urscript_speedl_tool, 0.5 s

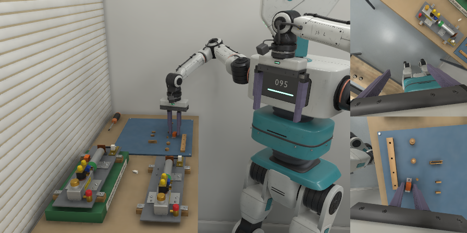R -5 638 1397, 0 100 0, -96 0 29, 29. L 303 340 891, 0 100 0, -65 0 76, 128. Base. Camera 664, 0 37 93, 100 0 0

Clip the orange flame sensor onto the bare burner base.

speedl(in_tool([0.000, 0.000, 0.003, 0.00, 0.00, 0.00]), a=5) # right
rq_move(255) # right
speedl(in_tool([0.000, 0.000, 0.000, 0.00, 0.00, 0.00]), a=5) # left
rq_move(0) # left
set_base([0.000, 0.000, 0.000])
